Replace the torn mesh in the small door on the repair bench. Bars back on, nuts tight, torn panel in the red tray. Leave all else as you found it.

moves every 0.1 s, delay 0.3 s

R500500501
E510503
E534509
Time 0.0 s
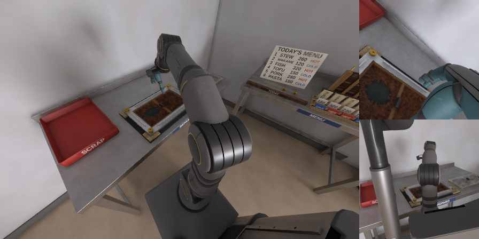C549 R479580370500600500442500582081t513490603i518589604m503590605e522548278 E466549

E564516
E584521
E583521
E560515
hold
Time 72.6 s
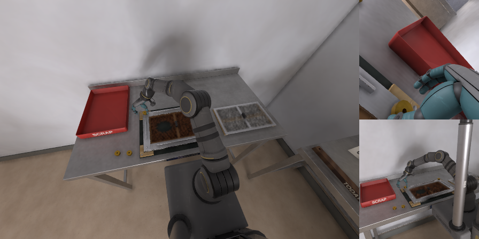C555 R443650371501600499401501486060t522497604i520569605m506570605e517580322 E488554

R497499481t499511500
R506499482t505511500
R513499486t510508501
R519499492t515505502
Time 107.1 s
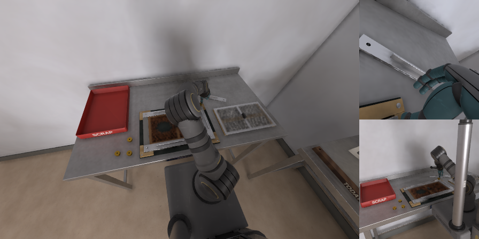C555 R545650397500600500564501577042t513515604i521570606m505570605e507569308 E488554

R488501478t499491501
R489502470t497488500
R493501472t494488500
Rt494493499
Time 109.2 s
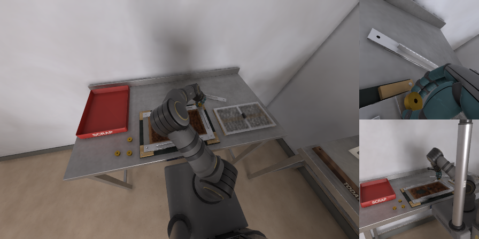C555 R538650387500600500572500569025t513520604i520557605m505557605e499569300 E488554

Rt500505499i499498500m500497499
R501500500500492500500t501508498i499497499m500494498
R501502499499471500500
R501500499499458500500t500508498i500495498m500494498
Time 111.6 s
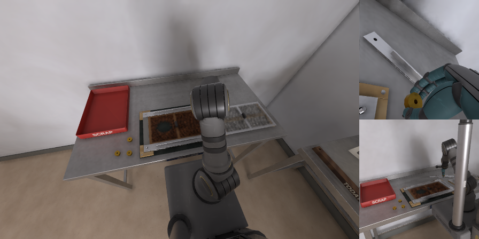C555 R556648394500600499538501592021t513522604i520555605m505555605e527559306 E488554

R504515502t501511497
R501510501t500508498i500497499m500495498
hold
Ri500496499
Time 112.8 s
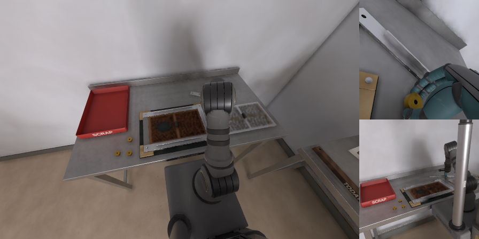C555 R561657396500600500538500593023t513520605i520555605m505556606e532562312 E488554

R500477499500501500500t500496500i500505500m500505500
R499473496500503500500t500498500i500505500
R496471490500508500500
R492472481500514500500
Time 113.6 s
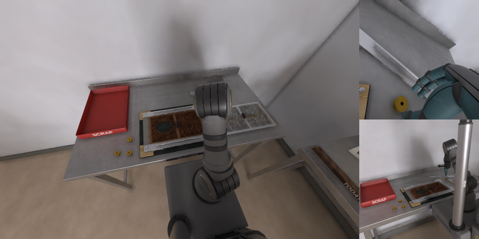C555 R559643391500600500550500587033t512517605i520562605m505562606e524558303 E488554

R476498450500540499500
R477502450500539499500
R479507454500536499500
R482511460500531499500
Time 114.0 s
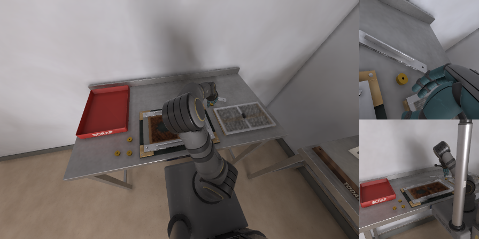C555 R552641376499600500579501561033t512517605i520562606m505562606e503562293 E488554

R486512470500524499500
R491511479499517500500
R495507489
R499504495499504500500
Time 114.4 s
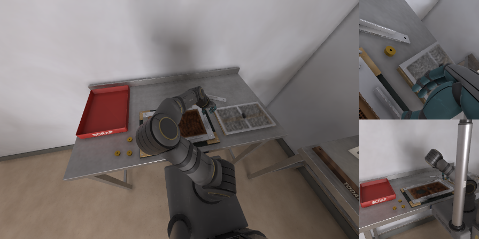C555 R546644362500600501596500528033t512517605i520562606m505562606e491570285 E488554

hold
hold
hold
R500502501t500506500i500494500m500494500
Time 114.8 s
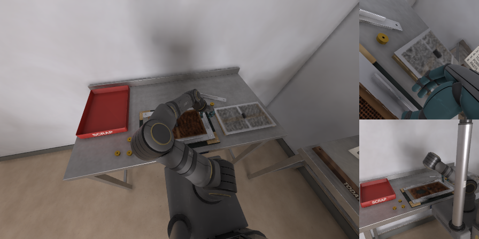C555 R544645359500600500598500520033t512517605i520562606m505562606e488572284 E488554

R500504501
R500508501t500506500i500494500
R501510501t500505500i500494500m500494500
R501512500t500504500i500494500m500494500
R501511500t500504500i500494500m500494500
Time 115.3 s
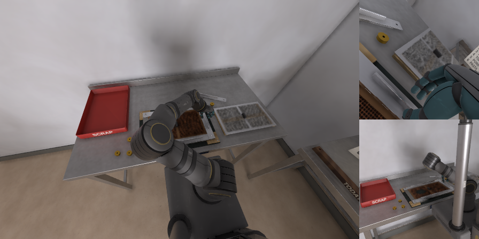C555 R544647359500600500598500521022t512522605i520557606m505557606e488573284 E488554

R500509500t500505500i500494500m500494500
R500506500t500505500i500494500m500494500
Rt500505500i500494500m500494500
R501502501t500505500i500493500m500494500
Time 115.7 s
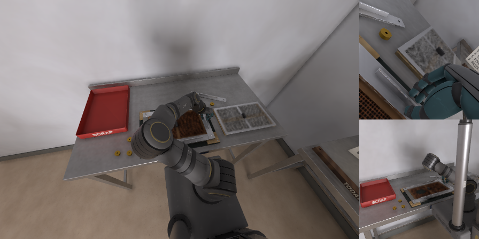C555 R544650359500600500598500521011t513527605i520550606m505550606e488574286 E488554

Rt500505500m500500499
Ri499498499m500501499
Rt502517493i497491496m499491495
Rt505532481i494483491m498483490
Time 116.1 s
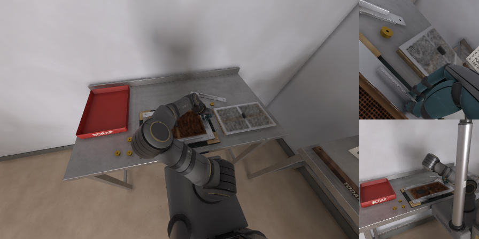C555 R544651359500600500598500520001t513531605i521545606m505545606e488574286 E488554

Rt508541469i493476486m498478485
Rt507540470m498479486
R500498500t507540471i492477487
R501496500
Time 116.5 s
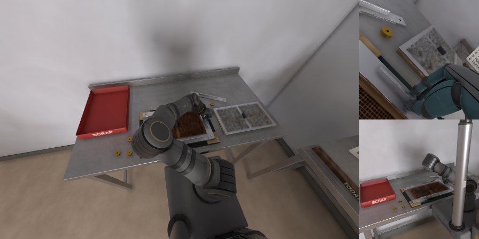C555 R544651359500600500598500520000t513533604i521544605m506544605e488574286 E488554

R501492500
R500488500
R500484501
R500482501
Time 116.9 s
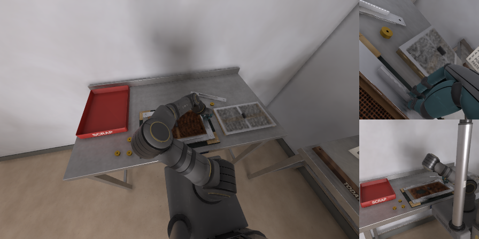C555 R544650359500600500598500521000t513534604i520544606m505544605e488574286 E488554

R500482501
R501485500
R501490500
hold
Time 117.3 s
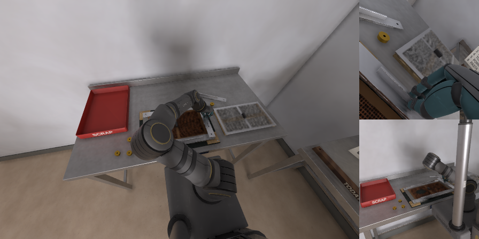C555 R544645359500600500598500521000t513534604i520544606m505544605e489572284 E488554

hold
hold
R503498504500498500500
R506497509500496500500
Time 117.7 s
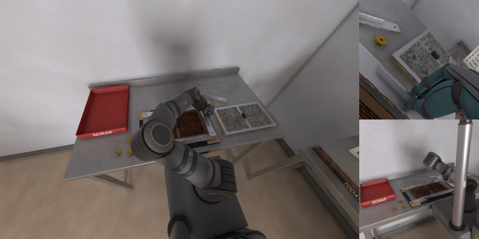C555 R544643359500600500598500521000t513534604i520544606m505544605e489571283 E488554

R512495519501492500500
R517495529501488500500
R524496539502484500500
R529497547502480499500
R532498552502478499500
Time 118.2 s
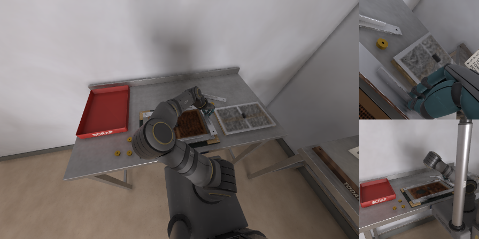C555 R546642363500600500597500526000t513534604i520544606m505544605e491570287 E488554

R533498555502477499500
R534498556503476499500
R534498556503476498500
R534499556503476498500
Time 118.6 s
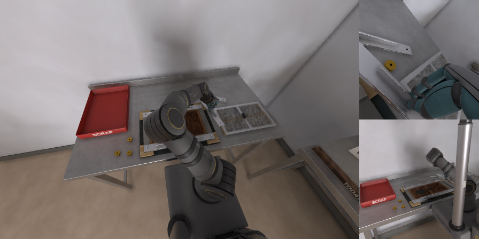C555 R555642377501600501589499546000t513534604i520544606m505544605e501567299 E488554

R534499556503476498500
R534499556503476498500
R533499555503477498500
R531503552502478498500
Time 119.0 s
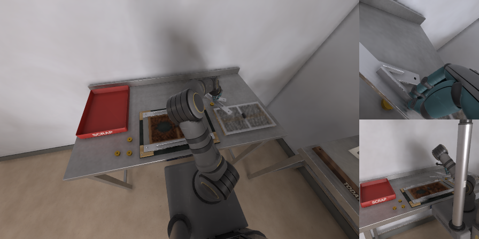C555 R565642396502600504574496567000t513534604i520544606m505544605e516566311 E488554

R529508548502480499500
R524513539502483499500
R519516530502487499500
R511515518t507539472m498478485
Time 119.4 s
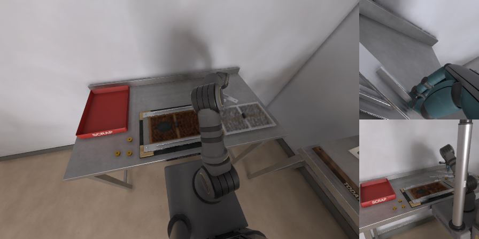C555 R575642413503600506554493584000t513534604i520544606m505544605e533572321 E488554

R506512510501495500500
R502507504
hold
hold
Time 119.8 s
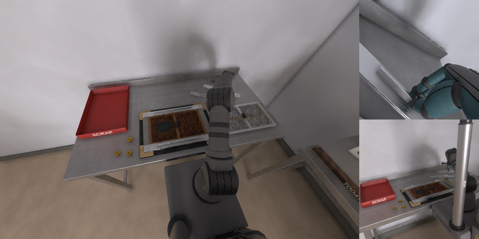C555 R581647423503600508542492590000t513534604i520544606m505544605e542579326 E488554

hold
hold
hold
hold
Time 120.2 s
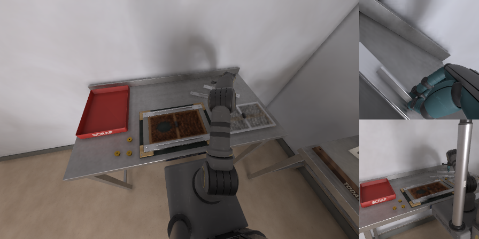C555 R581649423503600508541491591000t513534604i520544606m505544605e543579326 E488554

R499499500
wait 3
R500503499500500499500
R500507499501500499500
R500513499
R500516499
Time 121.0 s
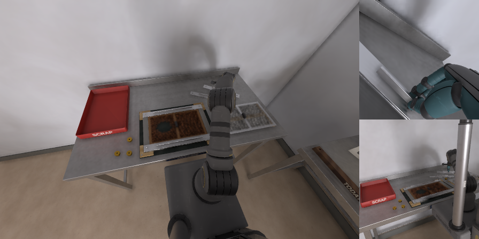C555 R581649423503600508541491591000t513534604i520544606m505544605e543579326 E488554

R500516499
R500512500
R500507500
hold
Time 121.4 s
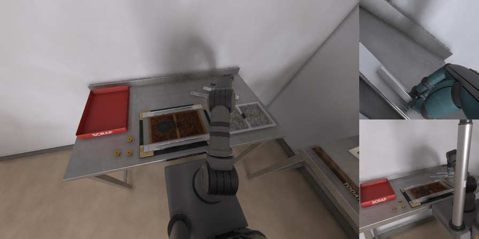C555 R581654423504600509541490591000t513534604i520544606m505544605e543580327 E488554

hold
hold
hold
Rt504531482i494482491m499483489
R500499500t501512496i498494498m500494497
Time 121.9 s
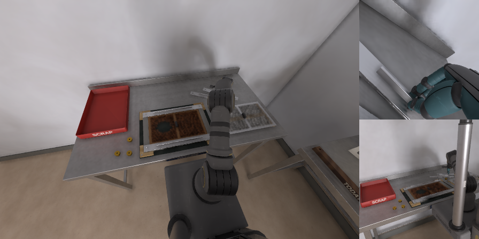C555 R581655423504600509541490591000t513533604i521544606m505544605e543581327 E488554

R500497500t500499500i500501500m500501500
R500495500t500499500
R500490500t500499500i500502500m500502500
R500483499t500499499i500502499m500502499
R500477497500499500500t500496499i500508499m500506499
R501472492499498499500t500490500i499512500m500511500
R501472483499496499500t500488500i499513500m500512500
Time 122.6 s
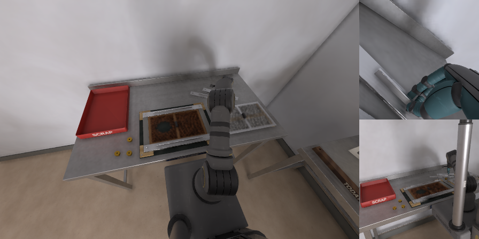C555 R581653423504600509541490591003t512531604i521546606m505546605e543580327 E488554

R502474471499494500500t500491501m500509501
R502480457498491500500
R503486445498489501500i500501500
R502491436497487500500
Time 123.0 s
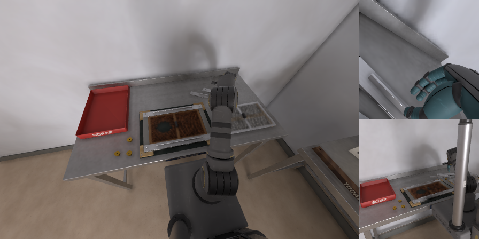C555 R581644419504600509537490592025t512521604i520559605m505558605e543573322 E488554

R502495432497486500500
R502498430497485500500
R502500429497485500500e515475448
R503500429497485501500
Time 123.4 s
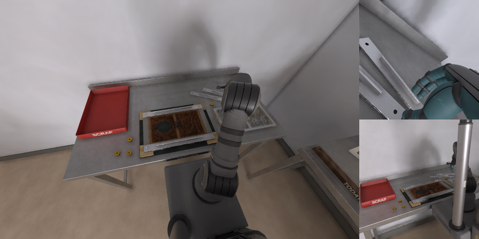C555 R582641400503600507525492597029t512519605i520560605m505560606e549559307 E488554

R502500429497485501500
R503500430497485501500
R503500430497485501500
R503500430497485501500
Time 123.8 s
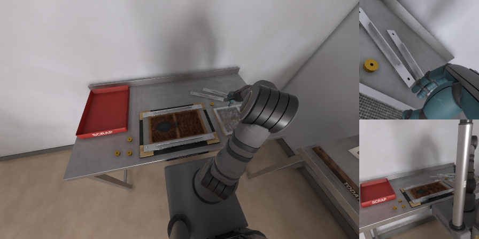C555 R583640377502600505509495599029t512519605i520560605m505560606e553551290 E488554

R503500431497485501500
R502500437497486501500
R502500446498488502500
R502500459498491502500
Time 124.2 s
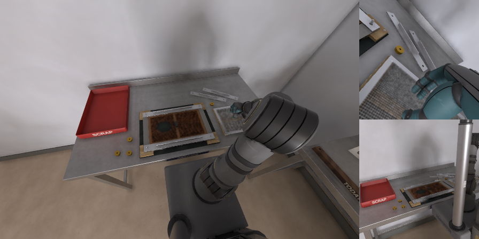C555 R584640354501600502492498600029t512519605i520560605m505560606e548548279 E488554

R502500472
R501500484499497501500
hold
R500500498499499500500
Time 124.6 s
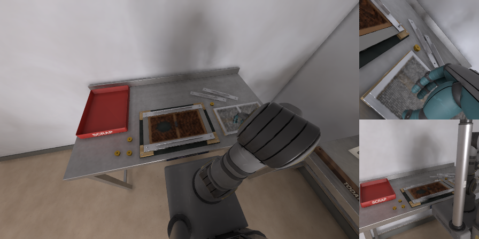C555 R585640339500600501481499598029t512519605i520560605m505560606e544547275 E488554

hold
hold
hold
B500503500
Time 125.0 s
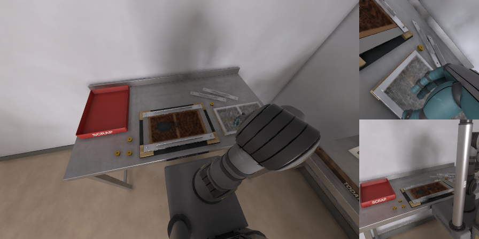C555 R585640337500600500479500598029t512519605i520560605m505560606e544547274 E488554

B500510500
B500522500
B500534500
B501546500
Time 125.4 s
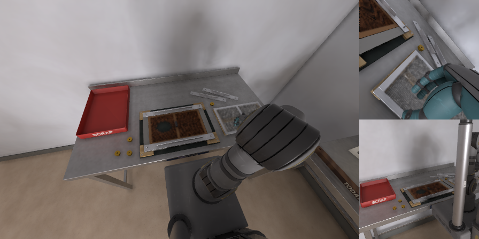C555 R585641337500600500479500598029t512519605i520560605m505560606e543547274 E488554

B501555500
B501562499
B501567499
B501571499
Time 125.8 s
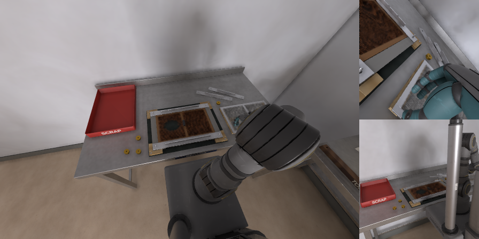C555 R585640337500600500479500598029t512519605i520560605m505560606e543547274 E488554

B501572500
B501571500
B501567500
B501562500
